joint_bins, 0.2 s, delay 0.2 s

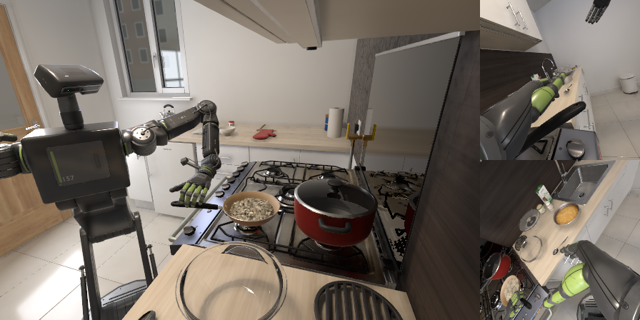R joints 90 41 -39 110 -89 92 -66, 432 -73 374, -4 87 -49, 88 -20 -44, 96, tips 15 -12 123, 21 106 124, 4 106 125, -13 107 122, -28 104 102. L joints 46 113 -82 131 38 26 51, 335 297 92, 37 -54 -75, -74 32 -59, 0, tips 64 -96 80, 23 -81 105, 5 -84 111, -13 -78 106, -31 -68 91. Torso joints 419. Camera 1045 166 515, -84 41 -35, 44 90 -3

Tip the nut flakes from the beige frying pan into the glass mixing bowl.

128 128 128 128 128 128 128 255 128 128 128 128 128 128 128 128 128 128 128 128 128 128 128 131 122 115 123 133 132 114 0 128 128 128 128 128 128 128 128 128 128 128 128 128 128 128 128
